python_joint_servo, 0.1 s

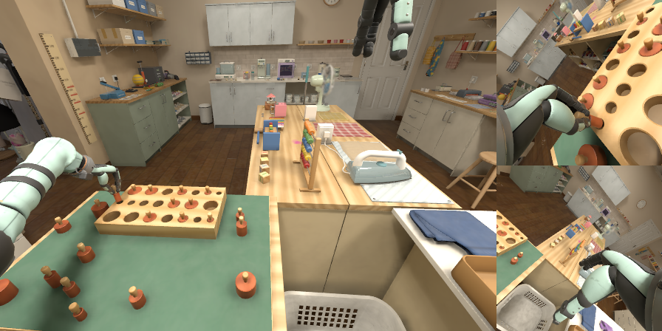R joints 156 58 -94 81 -106 112 -162, 464 -98 508, 0 0 -100, 100 0 0, 81, tips 13 -10 103, 18 89 104, 3 90 105. L joints 72 61 -28 32 101 -78 -9, 662 532 112, 0 0 -100, -99 16 0, 1, tips 13 -30 104, 20 -44 106, 5 -43 106. Torso joints 206. Base. Head 7 20. Camera 180 14 512, 86 12 -50, 13 -99 -2
right.servo_j([2.722, 1.005, -1.646, 1.406, -1.845, 1.951, -2.834])
right.gripper.move(0.081)
right.move_thumb(0.013, -0.010, 0.103)
right.move_index(0.018, 0.089, 0.104)
right.move_middle(0.003, 0.090, 0.105)
left.servo_j([1.258, 1.060, -0.495, 0.550, 1.761, -1.367, -0.160])
left.gripper.move(0.001)
left.move_thumb(0.013, -0.030, 0.104)
left.move_index(0.020, -0.044, 0.106)
left.move_middle(0.005, -0.043, 0.106)
torso.move(0.206)
base.move(0.000, 0.000, 0.000)
head.move(0.129, 0.354)

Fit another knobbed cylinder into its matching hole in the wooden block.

left.servo_j([1.273, 1.049, -0.496, 0.517, 1.758, -1.365, -0.181])
left.gripper.move(0.000)
left.move_thumb(0.013, -0.035, 0.103)
left.move_index(0.019, -0.041, 0.105)
left.move_middle(0.005, -0.041, 0.105)
head.move(0.127, 0.355)
